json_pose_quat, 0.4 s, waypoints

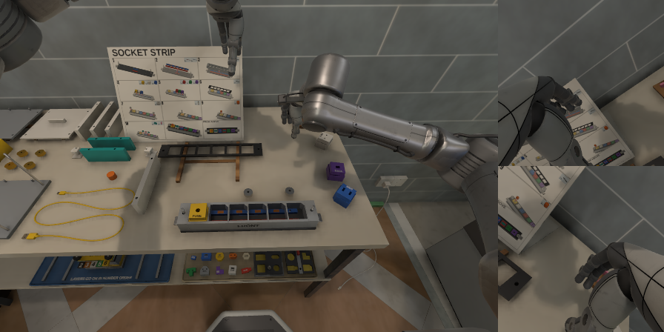R 646 -144 958, 1 0 -100, 100 9 1, 52, tips 13 16 134, 26 85 135, 7 85 135, -11 43 71. L 695 17 1138, 0 0 -100, -100 0 0, 104, tips 9 10 133, 25 -112 135, 7 -113 135, -11 -113 131. Base. Camera 135 -2 1364, 66 -2 -75, -3 -100 0
{"right": {"position": [0.646, -0.144, 0.958], "rotation": [0.003, 0.674, 0.739, 0.002], "gripper": 0.052, "thumb": [0.013, 0.016, 0.134], "index": [0.026, 0.085, 0.135], "middle": [0.007, 0.085, 0.135], "ring": [-0.011, 0.043, 0.071]}, "left": {"position": [0.695, 0.017, 1.138], "rotation": [0.000, 0.707, -0.707, -0.001], "gripper": 0.104, "thumb": [0.009, 0.010, 0.133], "index": [0.025, -0.112, 0.135], "middle": [0.007, -0.113, 0.135], "ring": [-0.011, -0.113, 0.131]}, "base": [0.000, 0.000, 0.000]}

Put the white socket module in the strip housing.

{"right": {"position": [0.663, -0.224, 0.958], "rotation": [0.002, 0.475, 0.880, 0.000], "gripper": 0.053, "index": [0.026, 0.086, 0.135], "middle": [0.007, 0.086, 0.136]}, "left": {"position": [0.695, 0.016, 1.138]}}
